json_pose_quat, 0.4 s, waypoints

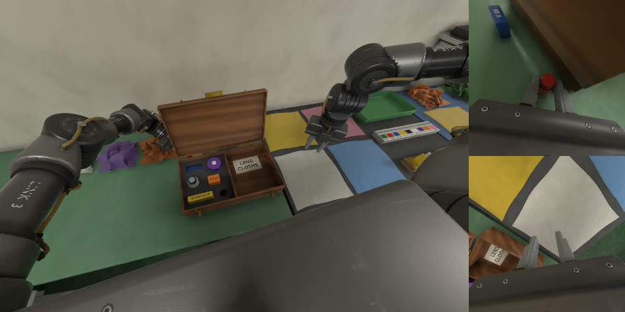R 374 -409 146, 0 0 -100, -67 -75 0, 32. L 576 60 33, -52 -59 -62, -74 67 0, 27. Base. Camera 119 -21 610, 54 -17 -83, -29 -96 0
{"right": {"position": [0.374, -0.409, 0.146], "rotation": [0.001, -0.934, 0.356, 0.002], "gripper": 0.032}, "left": {"position": [0.576, 0.060, 0.033], "rotation": [0.399, 0.366, -0.821, 0.179], "gripper": 0.027}, "base": [0.000, 0.000, 0.000]}

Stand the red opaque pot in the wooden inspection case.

{"left": {"position": [0.593, 0.122, 0.065], "rotation": [0.387, 0.417, -0.797, 0.203], "gripper": 0.000}, "base": [0.000, 0.000, 0.001]}
